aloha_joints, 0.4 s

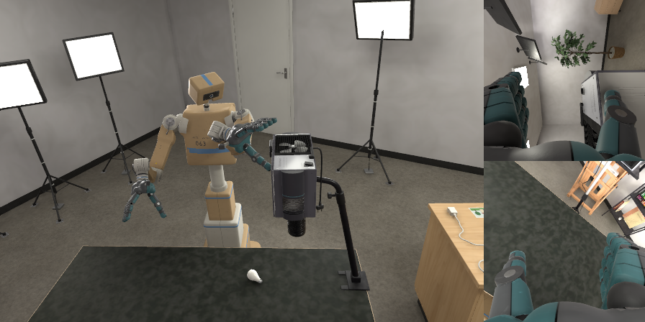R joints 37 21 102 24 -93 67, 696 -235 499, 67 14 -73, 52 -80 32, 156, tips 0 -96 181, 43 93 184, 14 93 184, -14 93 184, -43 93 184. L joints 82 19 56 128 78 -136, 800 413 928, 55 83 -1, 0 -2 -100, 156, tips 0 97 180, 43 -94 183, 14 -94 183, -14 -94 183, -43 -94 183. Torso joints 723. Camera 1997 499 1524, -87 -14 -48, -11 99 -9
[1.423, 0.330, 0.974, 2.231, 1.368, -2.365, 1.00, 0.000, 0.097, 0.180, 0.043, -0.094, 0.183, 0.014, -0.094, 0.183, -0.014, -0.094, 0.183, -0.043, -0.094, 0.183, 0.644, 0.358, 1.777, 0.413, -1.615, 1.178, 1.00, 0.000, -0.096, 0.181, 0.043, 0.093, 0.184, 0.014, 0.093, 0.184, -0.014, 0.093, 0.184, -0.043, 0.093, 0.184, 0.723]

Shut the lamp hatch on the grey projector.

[1.389, 0.245, 1.100, 2.230, 1.494, -2.389, 1.00, 0.000, 0.096, 0.180, 0.043, -0.093, 0.183, 0.014, -0.093, 0.183, -0.014, -0.093, 0.183, -0.043, -0.093, 0.183, 0.642, 0.360, 1.780, 0.415, -1.615, 1.179, 1.00, 0.000, -0.096, 0.181, 0.043, 0.093, 0.184, 0.014, 0.093, 0.184, -0.014, 0.093, 0.184, -0.043, 0.093, 0.184, 0.723]
